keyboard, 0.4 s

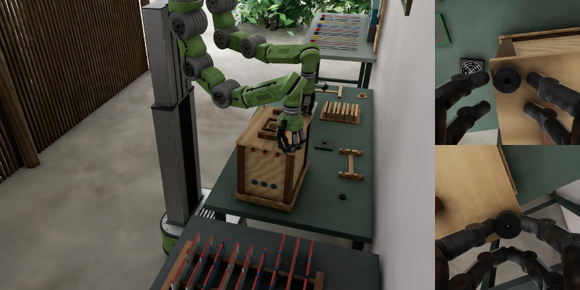R 235 778 1189, 0 100 0, 73 0 -69, 20, tips 17 -17 146, 18 19 146, -18 4 145, -18 -5 145. L 350 777 1486, 0 100 0, -51 0 -86, 37, tips 18 26 147, 18 -27 146, -18 -26 146, -18 26 146. Base. Camera 1085, -2 54 84, 100 4 0

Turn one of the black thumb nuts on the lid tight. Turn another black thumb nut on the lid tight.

R> a1 w1 e5 x15 thumb 0 -8 6 index 0 10 11 middle 0 9 12 ring 0 -9 12 L> x1
